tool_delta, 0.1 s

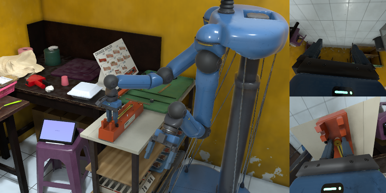R -158 843 1395, 0 100 0, -85 0 52, 28. L 66 793 994, -35 82 -44, 78 0 -62, 94. Base. Camera 932, 1 45 89, 100 -2 0

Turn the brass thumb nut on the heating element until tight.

R500500499500500447500 L500500500 B500500500
